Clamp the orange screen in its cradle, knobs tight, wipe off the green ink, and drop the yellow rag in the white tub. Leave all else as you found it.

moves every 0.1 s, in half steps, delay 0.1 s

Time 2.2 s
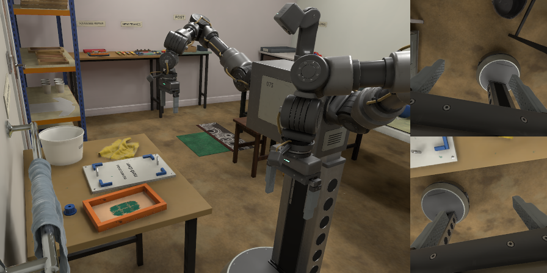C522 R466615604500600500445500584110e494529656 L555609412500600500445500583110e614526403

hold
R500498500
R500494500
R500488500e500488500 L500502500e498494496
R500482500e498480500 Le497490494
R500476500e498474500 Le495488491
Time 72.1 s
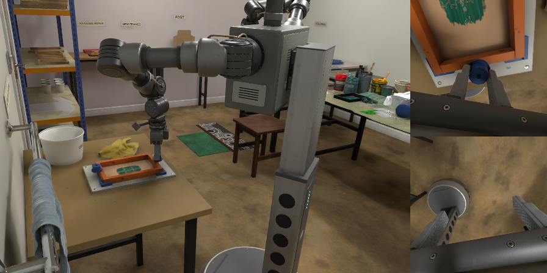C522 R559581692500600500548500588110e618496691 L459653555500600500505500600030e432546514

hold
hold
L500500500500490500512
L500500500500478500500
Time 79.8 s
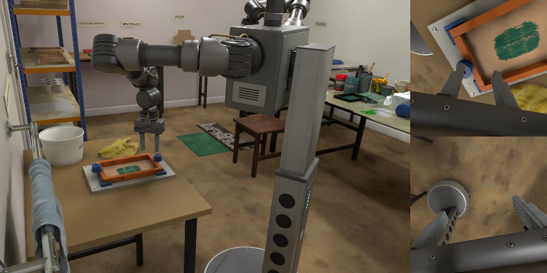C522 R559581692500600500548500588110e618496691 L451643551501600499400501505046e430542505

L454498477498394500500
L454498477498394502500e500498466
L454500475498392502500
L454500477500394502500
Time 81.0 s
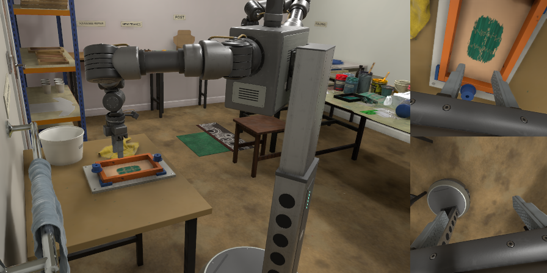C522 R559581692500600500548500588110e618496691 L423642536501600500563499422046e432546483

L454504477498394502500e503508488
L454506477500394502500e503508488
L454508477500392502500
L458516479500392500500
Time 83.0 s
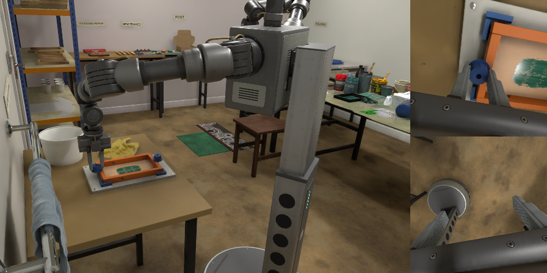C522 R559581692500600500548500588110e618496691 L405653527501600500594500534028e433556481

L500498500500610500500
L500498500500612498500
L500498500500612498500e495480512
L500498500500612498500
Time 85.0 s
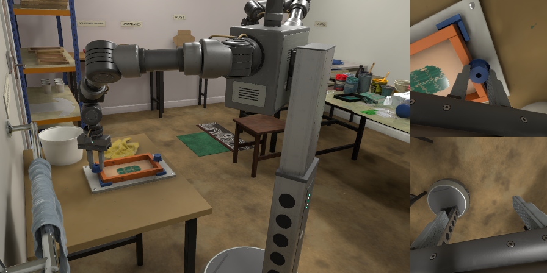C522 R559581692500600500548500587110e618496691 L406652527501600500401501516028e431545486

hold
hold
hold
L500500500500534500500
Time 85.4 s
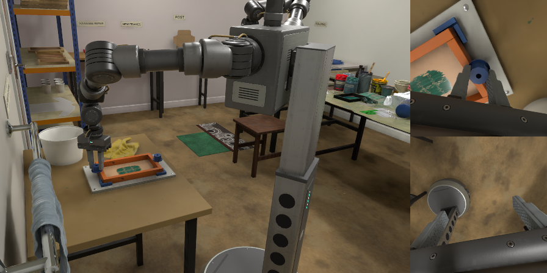C522 R559581692500600500548500588110e618496691 L405652527501600499402501522028e431545486

L500500500500558500500
L500500500500550500500
L500500498500526498500
hold
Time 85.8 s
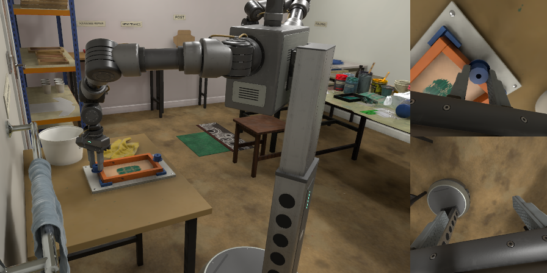C522 R559581692500600500548500588110e618496691 L405652527500600499411501545029e431544487

hold
L500500500500504500517
hold
L500498500
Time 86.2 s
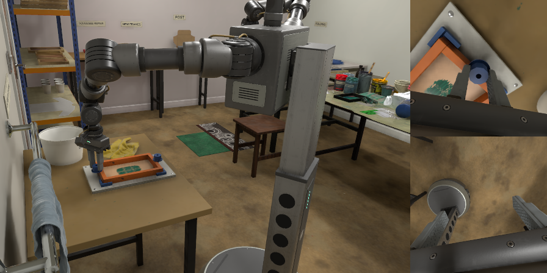C522 R559581692500600500548500588110e618496691 L405652527501600500412501547036e431544487

hold
L500500500500502500500
L500500500
L502496500
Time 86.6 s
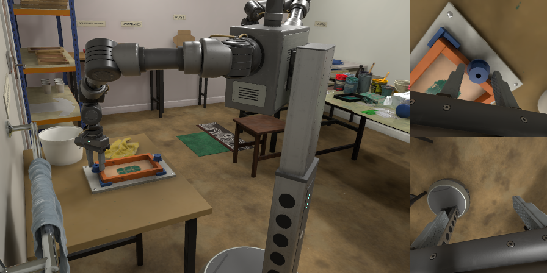C522 R559581692500600500548500588110e618496691 L405652527501600500412501548046e431544487

L504480500500496500500
L510462505500488500500
L534454518500480500500
L565458533500476500500
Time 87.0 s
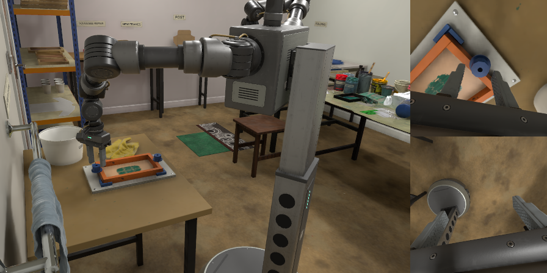C522 R559581692500600500548500588110e618496691 L407647528501600500410501543046e431542485

L586472543500472500500
L597486549500470500500
L601496551498470500500
L601500551498470500500
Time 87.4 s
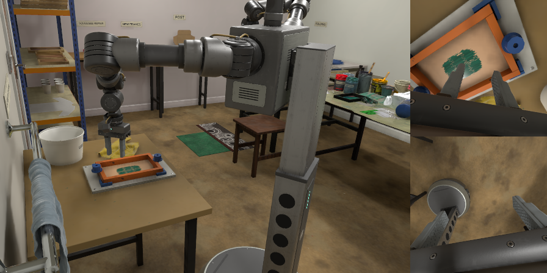C522 R559581692500600500548500588110e618496691 L425642537500600500403500525046e431539485

L599500551500468498500
L599500551500468498500e498512560
L594506546500470500500e499512566
L588512546500474500500
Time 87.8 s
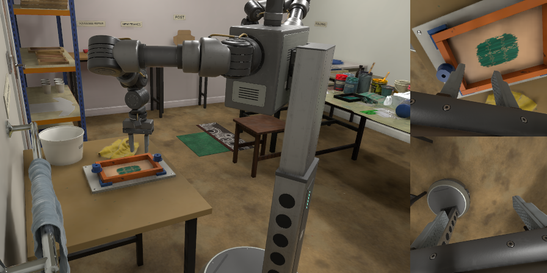C522 R559581692500600500548500588110e618496691 L445642547500600499400501503046e430542496

L573526536500476500500
L555536528500478498500
L531542513500482498500
L512538505500488500500
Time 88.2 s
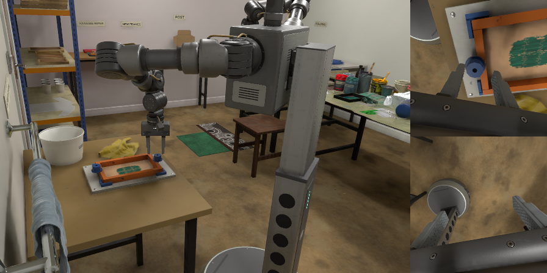C522 R559581692500600500548500588110e618496691 L458648555501600499401501486046e431548509

L502524498
hold
L500500500
hold
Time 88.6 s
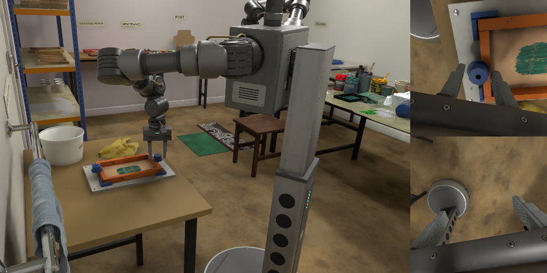C522 R559581692500600500548500588110e618496691 L459652555501600499401500483046e432552510

hold
L500500500500508500460
L500500500500520500460
L500500500500546500460
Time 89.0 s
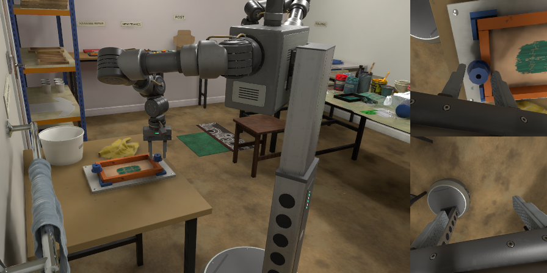C522 R559581692500600500548500588110e618496691 L459652555501600499401500487036e432552511

L500500500502572498470
L500500500502596498500e499484506
L500500500500608498500
L500498500500614498500
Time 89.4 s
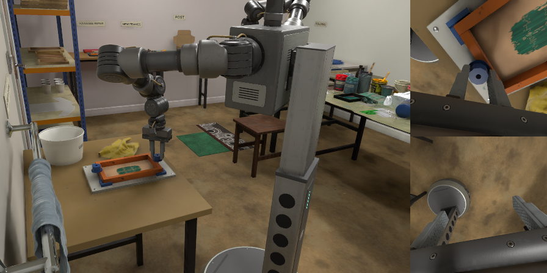C522 R559581692500600500548500588110e618496691 L459652555500600500408500538029e432551511

L502498500500610498500
L502498500500600498500
L500498498500582498500
L500500498500562498500
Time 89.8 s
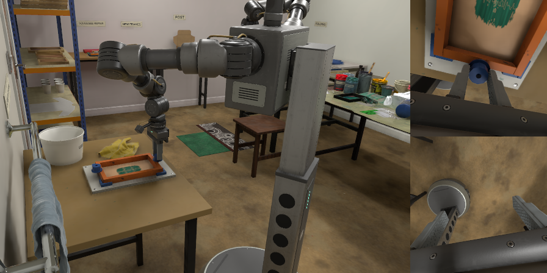C522 R559581692500600500548500588110e618496691 L459652555500600499455501589030e432548513

L502500498500544498500
L502500498500524500500
hold
hold
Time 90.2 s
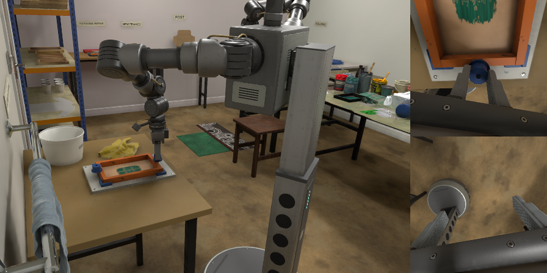C522 R559581692500600500548500588110e618496691 L459652555500600500478500598028e432547513

L502500498500506500540
L502498498500504500540
L502498498500504498540
L500498500500502500540
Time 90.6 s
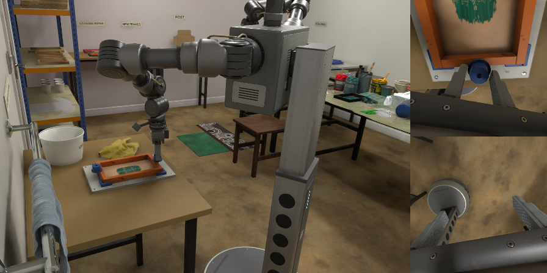C522 R559581692500600500548500588110e618496691 L459652555501600500479500598046e432547513

L498500500500502500537
hold
hold
hold
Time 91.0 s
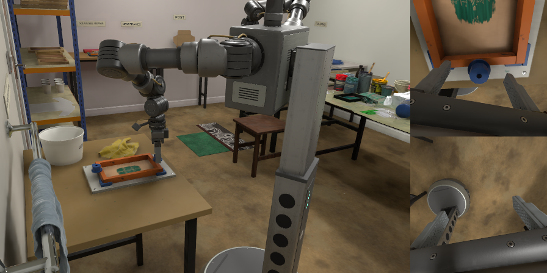C522 R559581692500600500548500588110e618496691 L459652555501600500481500598090e432547513

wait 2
L500496500500498500500
L498482502500492500500e501480506
L493468507500486500500
L475462524500478500500
L453464541498470500500
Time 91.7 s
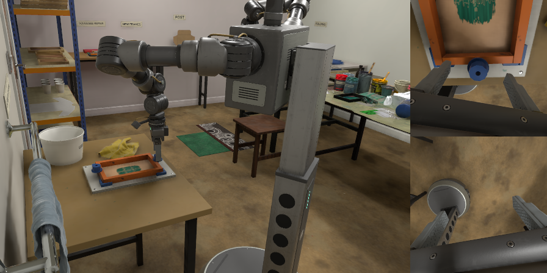C522 R559581692500600500548500588110e618496691 L458649556501600500476500597090e431544514

L436474557500464500500
L429488563500462500500
L427498565500462500500
L427500565500462500500
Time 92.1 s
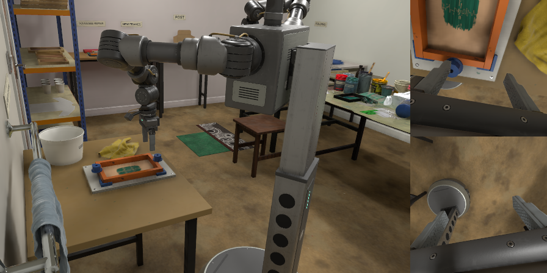C522 R559581692500600500548500588110e618496691 L447643566501600500453501588090e432540517

L427500565500462502500
L429500565500462502500
L429502565500462502500
L427504565500462502500
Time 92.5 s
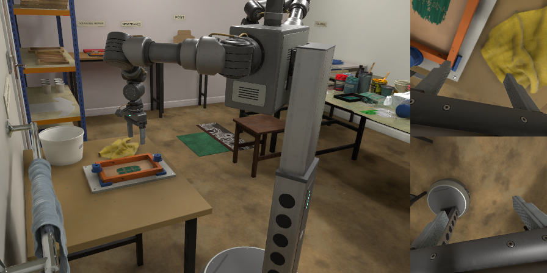C522 R559581692500600500548500588110e618496691 L432643579501600499431501573090e434542527

L431512561500464502500
L438518554500468502500
L460526536500474502500
L480526518502484502500
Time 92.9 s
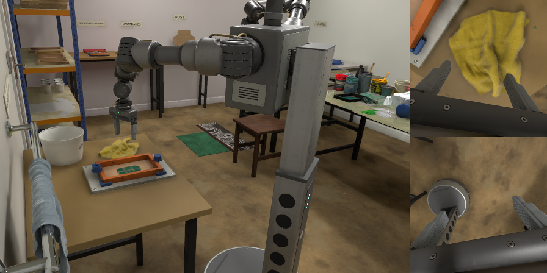C522 R559581692500600500548500588110e618496691 L417646591501600499415502553090e441548543

L494520503502492502500
hold
hold
L500500500500500500500
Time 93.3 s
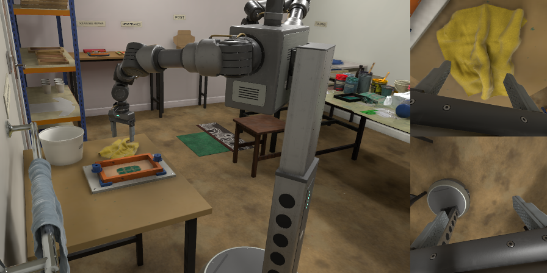C522 R559581692500600500548500588110e618496691 L415649593501600500411501546090e444552546

hold
hold
L500526498500500500460
L500552498500500500460
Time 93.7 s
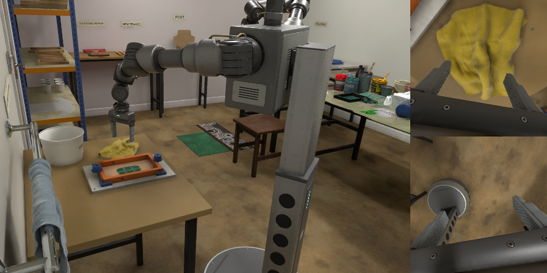C522 R559581692500600500548500588110e618496691 L415649593501600500411501546090e444552547

L500562498500500500460
L498552502500500500460
L500538502500500500460
L500522500500500502460
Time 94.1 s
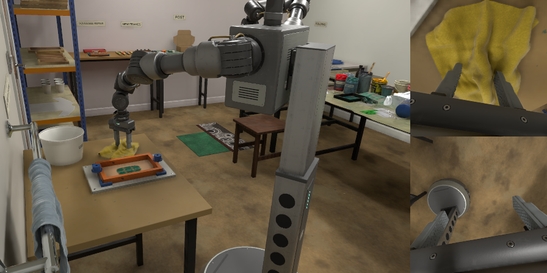C522 R559581692500600500548500588110e618496691 L415660593501600499411501546050e448561550

L500508500502500502464
hold
hold
hold
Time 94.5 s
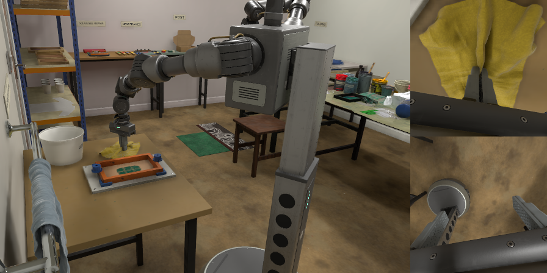C522 R559581692500600500548500588110e618496691 L415663593500600500411500546002e449563551

hold
hold
hold
L500496498
L500478498500502500500
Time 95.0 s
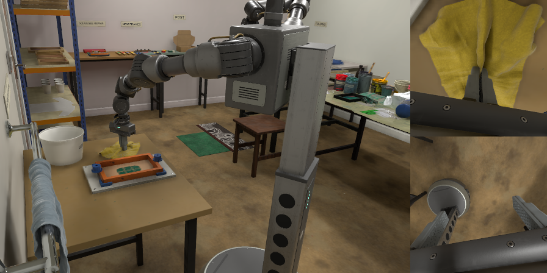C522 R559581692500600500548500588110e618496691 L415663593500600500411500546002e449563551

L500456500500504500500
L500428498500506500500
L503406494500508500500
L507396475498508498500
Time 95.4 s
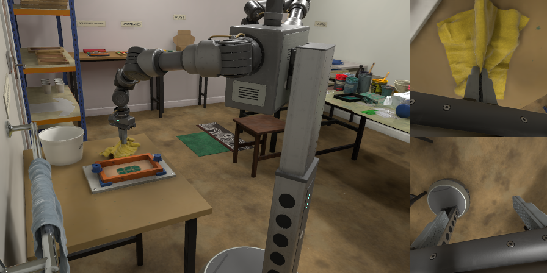C522 R559581692500600500548500588110e618496691 L415652593499600500412499548002e445556547

L513404453498508498500
L522428424500508498500
L528458402500508498500
L532482391500510498500
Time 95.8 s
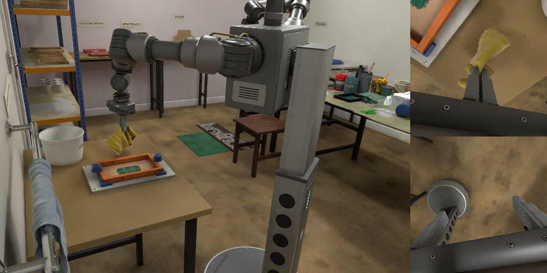C522 R559581692500600500548500588110e618496691 L418635582500600500415500553002e436540532

L534494387498510498500
L536506387498508498500
L534516391498508500500
L531540401500508500500
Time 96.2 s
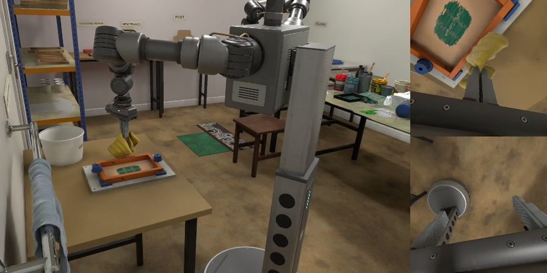C522 R559581692500600500548500588110e618496691 L425634560500600500419500559002e431536509

L525566418500510498500
L516588447500510498500e499550472
L507594477500508500500
L503576492
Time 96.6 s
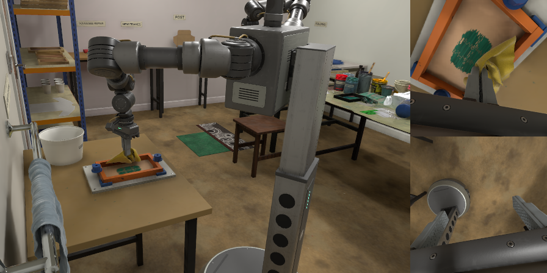C522 R559581692500600500548500588110e618496691 L430648545501600500423501564002e430543495

L500550500500504500500
L500526500
hold
hold
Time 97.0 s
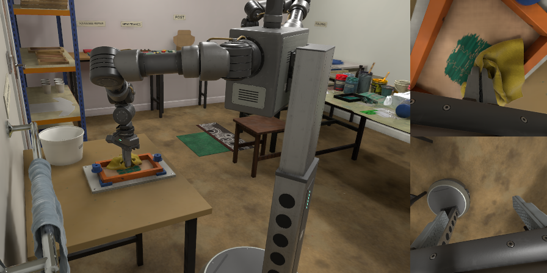C522 R559581692500600500548500588110e618497691 L430658545501600500424501565002e431551497

hold
hold
L498500498
L481502486
L463504472
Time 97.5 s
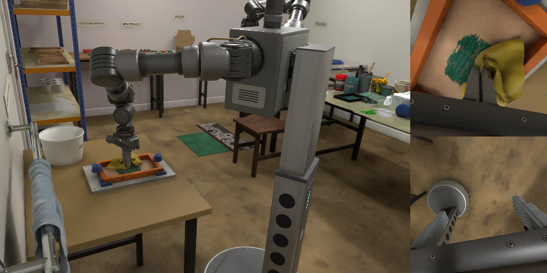C522 R559581692500600500548500588110e618497691 L430658545501600500424501565002e431551497

L460504464
L472504463
L491504467
L511504475
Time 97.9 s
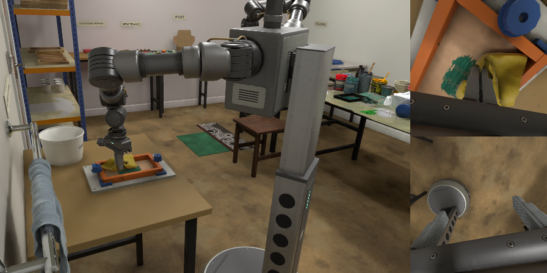C522 R559581692500600500548500588110e618497691 L423659538501600500424501565002e431550491

L532506487
L545506497
L555506510
L560504520
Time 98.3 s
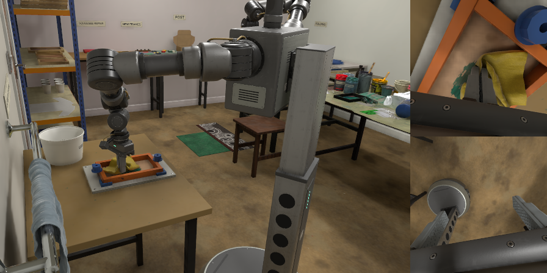C522 R559581692500600500548500588110e618497691 L428659535500600500424500565002e431551488

L557504530
L549504535
L534504538
L518504536
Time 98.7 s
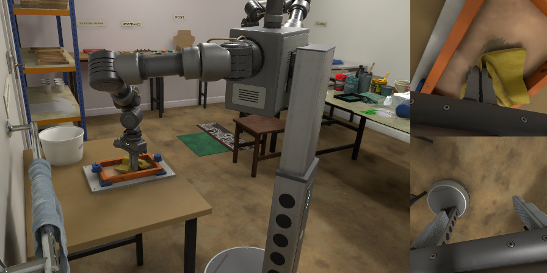C522 R559581692500600500548500588110e618497691 L439659541500600500424500565002e431553493

L497504530
L478504522
L459504508
L446504496
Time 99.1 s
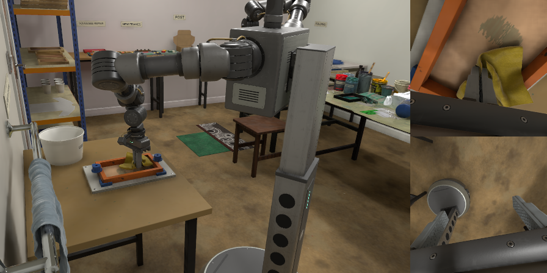C522 R559581692500600500548500588110e618497691 L440659546501600500424501566002e431553498

L438504481
L439504471
L447504464
L458504461
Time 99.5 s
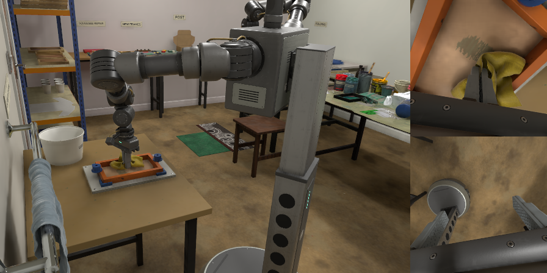C522 R559581692500600500548500588110e618497691 L429659544501600500424501566002e431552495

L476504461
L493504467
L515504475
L534504485
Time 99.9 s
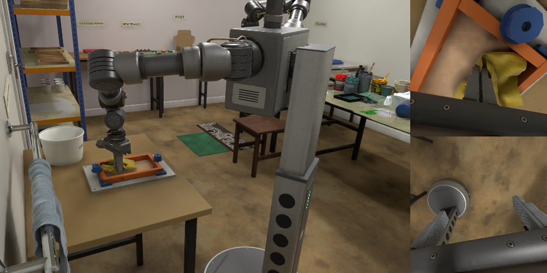C522 R559581692500600500548500587110e618497691 L423659537501600500424500565002e431552489

L548504499
L555504510
L541504512
hold
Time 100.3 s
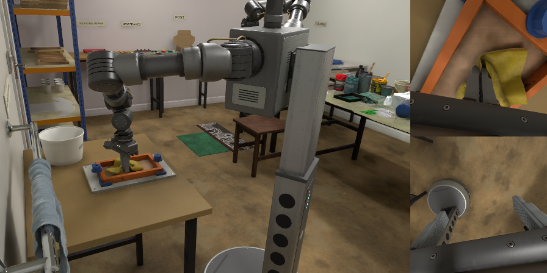C522 R559581692500600500548500588110e618497691 L432659536500600500424500565002e431552488

hold
hold
L500482500500498500500
L500462500500494500500
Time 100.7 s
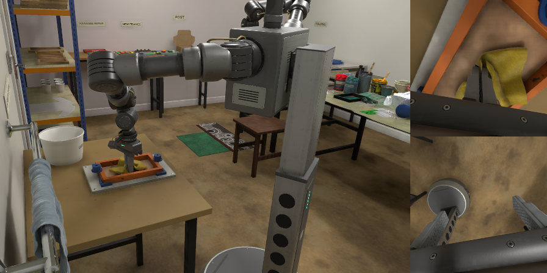C522 R559581692500600500548500588110e618497691 L434659537500600500424500565002e431553489

L500432500500488500500
L500408500500486500500
L500394500500484500500
L500390500498482500500
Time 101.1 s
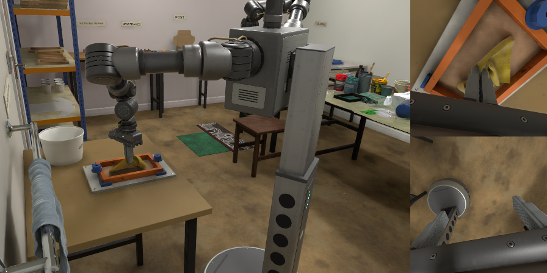C522 R559581692500600500548500588110e618497691 L434647537500600500420500560002e431545485

L498390500498482500500e506426485
L492390503500482500500e509424489
L473396509500482498500e511430495
L450410515498482498500e511428509
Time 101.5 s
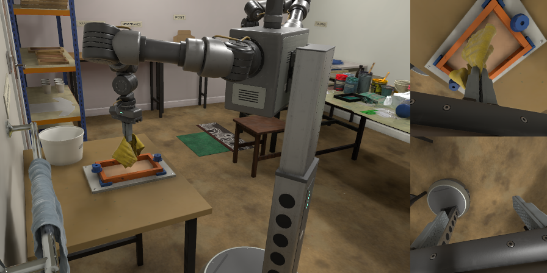C522 R559581692500600500548500588110e618497691 L433624537500600500413499549002e433530482

L423438520498482500500e507446527
L405466526500482502500e500474536
L399486527500484500500e495494546
L405498524500484500500
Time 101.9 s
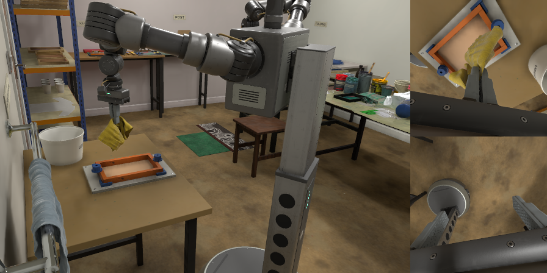C522 R559581692500600500548500588110e618497691 L419610541500600500407500538002e434519486

L425502520500488502500
L450502515500492502500
L477502506
L492500501
